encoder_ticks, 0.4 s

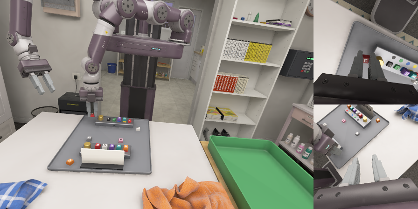R joints 55 43 42 85 60 45 14, 348 -361 172, 37 54 -76, 82 -57 0, 31. L joints -60 86 -8 80 0 22 74, 291 -203 53, 0 1 -100, -24 97 1, 17. Torso joints 904. Base. Camera 1004 2 433, -91 11 -39, 7 99 13
2673,2540,2521,3011,2727,2563,2204,31,1371,3031,1955,2956,2046,2303,2888,17,904,0,0,2048

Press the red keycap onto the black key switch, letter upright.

2673,2540,2521,3011,2727,2563,2203,31,1374,2994,1974,3004,2042,2272,2688,0,904,0,0,2048
